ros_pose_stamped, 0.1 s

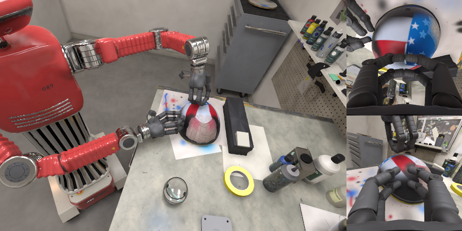R 437 458 82, 14 99 2, 96 -14 23, 14, tips 18 -15 147, 18 15 146, -18 15 147, -18 -15 147. L 437 566 124, 36 4 -93, -34 94 -9, 0, tips 18 8 130, 18 -6 131, -18 -6 131, -18 6 131. Camera 770 104 659, -48 45 -76, 58 81 11
right_pose: {position: {x: 0.4366, y: 0.4583, z: 0.0823}, orientation: {x: -0.473, y: -0.517, z: -0.589, w: 0.402}}
right_gripper: {position: 0.0140}
right_thumb: {thumb_x: 0.0184, thumb_y: -0.0149, thumb_z: 0.1467}
right_index: {index_x: 0.0184, index_y: 0.0151, index_z: 0.1462}
right_middle: {middle_x: -0.0184, middle_y: 0.0149, middle_z: 0.1465}
right_ring: {ring_x: -0.0184, ring_y: -0.0153, ring_z: 0.1466}
left_pose: {position: {x: 0.4366, y: 0.5661, z: 0.1238}, orientation: {x: -0.178, y: 0.966, z: -0.012, w: 0.185}}
left_gripper: {position: 0.0000}
left_thumb: {thumb_x: 0.0184, thumb_y: 0.0082, thumb_z: 0.1305}
left_index: {index_x: 0.0184, index_y: -0.0059, index_z: 0.1307}
left_middle: {middle_x: -0.0184, middle_y: -0.0060, middle_z: 0.1311}
left_ring: {ring_x: -0.0184, ring_y: 0.0061, ring_z: 0.1311}

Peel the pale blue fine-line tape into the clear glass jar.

right_pose: {position: {x: 0.4373, y: 0.4582, z: 0.0810}, orientation: {x: -0.473, y: -0.517, z: -0.589, w: 0.403}}
right_gripper: {position: 0.0142}
right_thumb: {thumb_x: 0.0184, thumb_y: -0.0152, thumb_z: 0.1466}
right_index: {index_x: 0.0184, index_y: 0.0154, index_z: 0.1464}
right_middle: {middle_x: -0.0184, middle_y: 0.0156, middle_z: 0.1469}
left_pose: {position: {x: 0.4322, y: 0.5655, z: 0.1353}, orientation: {x: -0.178, y: 0.966, z: -0.012, w: 0.184}}
left_thumb: {thumb_x: 0.0184, thumb_y: 0.0060, thumb_z: 0.1302}
left_index: {index_x: 0.0184, index_y: -0.0022, index_z: 0.1287}
left_middle: {middle_x: -0.0184, middle_y: -0.0013, middle_z: 0.1288}
left_ring: {ring_x: -0.0184, ring_y: 0.0014, ring_z: 0.1288}
